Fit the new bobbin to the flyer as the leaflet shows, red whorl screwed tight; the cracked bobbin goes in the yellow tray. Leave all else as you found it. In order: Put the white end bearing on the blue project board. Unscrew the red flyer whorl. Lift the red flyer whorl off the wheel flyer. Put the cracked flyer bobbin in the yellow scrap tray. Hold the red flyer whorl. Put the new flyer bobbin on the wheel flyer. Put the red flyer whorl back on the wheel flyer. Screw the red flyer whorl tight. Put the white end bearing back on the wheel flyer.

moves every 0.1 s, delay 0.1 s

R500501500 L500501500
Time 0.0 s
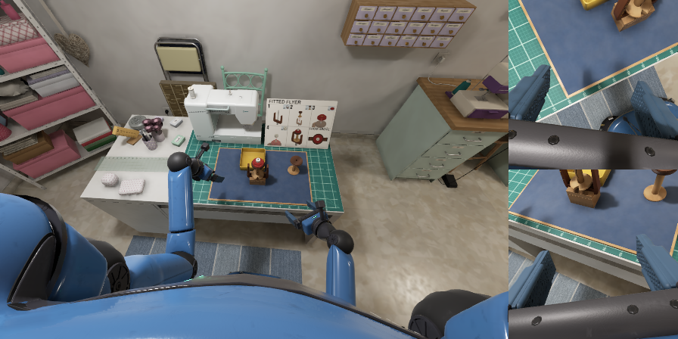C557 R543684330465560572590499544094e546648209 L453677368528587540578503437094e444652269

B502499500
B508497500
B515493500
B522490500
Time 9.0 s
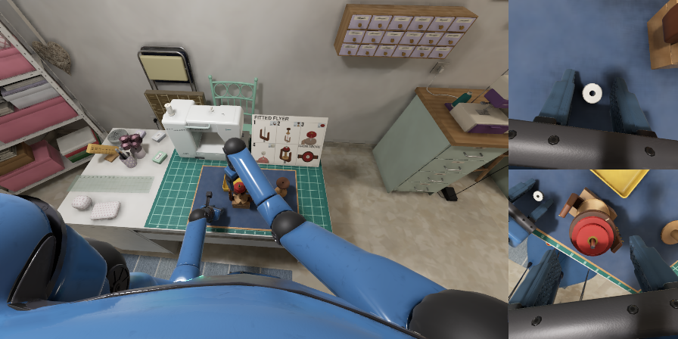C557 R481684360500600500572500569080e522630292 L450737351516584552595500470042e446653250

hold
R500510500500500500488 L500489500
R500519500 L500478500
R499522500 L500476500
R499521500 L500479500
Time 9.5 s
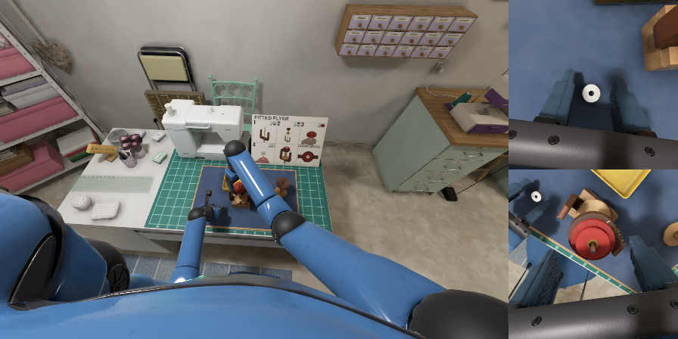C557 R481688360500600499572500569074e522631291 L450732351516584552595500470042e447653247

R500518500 L500488500
R500515500
R500509500
hold
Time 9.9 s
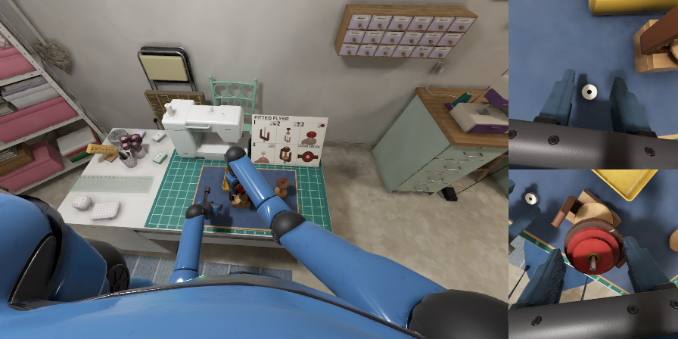C557 R481696360500600500572500569068e522630292 L450726351516584552595500470042e447653245

hold
R500501500500500500460
R500501500500500500460
R500501500500500500460
hold
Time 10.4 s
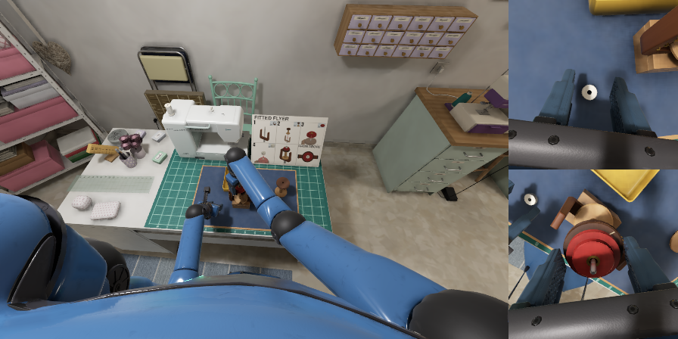C557 R481696360500600500572500569068e522630292 L450726351516584552595500470042e447653245

R500502500500500500460
R500502500500500500490
R500502500500500500490
R500502500500500500490
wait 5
R500502501500477500500
R500501501500454500500
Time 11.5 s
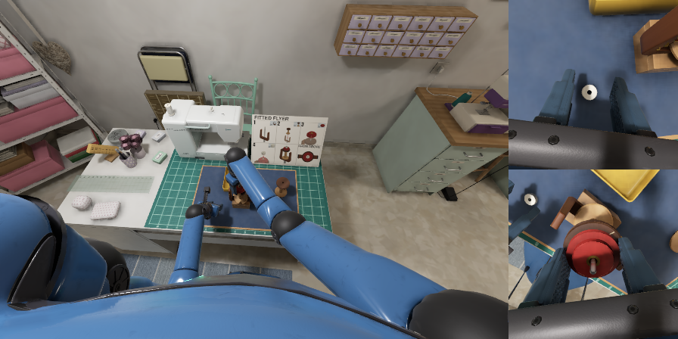C557 R481696360500600500572500569057e522630292 L450726351516584552595500470042e447653245

R500501501500446500500
R500501500500445500500
R500501500500445501500
R499501500500446501500
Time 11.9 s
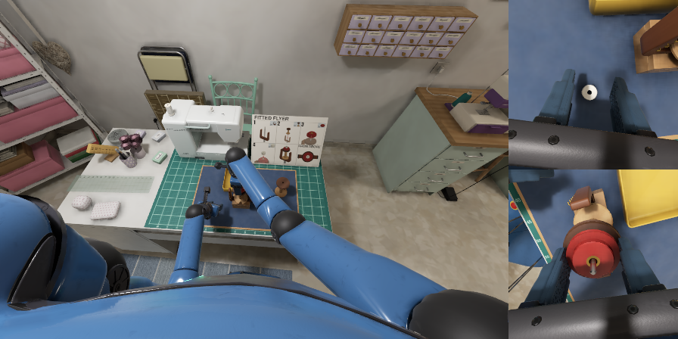C557 R481696360500600500504500600056e522630292 L450726351516584552595500470042e447653245

R499501500500446500500
R500501500500446500500
R500501500500446501500
R500501500500446501500
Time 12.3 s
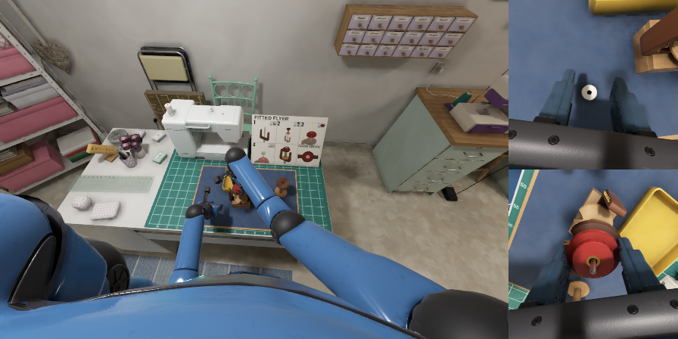C557 R481696360500600500428500570056e522630292 L450726351516584552595500470042e447653245

R500501500500446500500
R500501500500446500500
R500501500500446500500
R500501500500446500500
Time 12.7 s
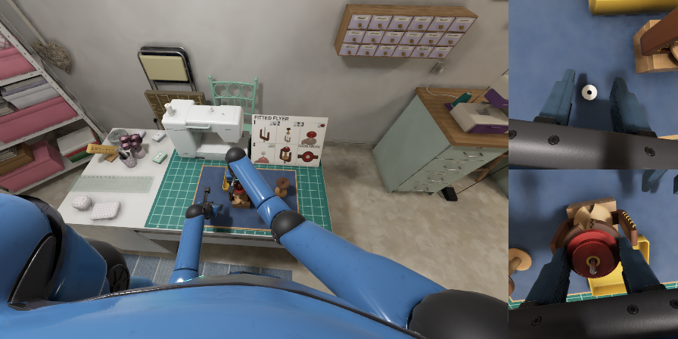C557 R481696360500600500400500494056e522630292 L450726351516584552595500470042e447653245

R500501500500445500500
R500501500500445500500
R500501500500446500500
R500501500500447500500
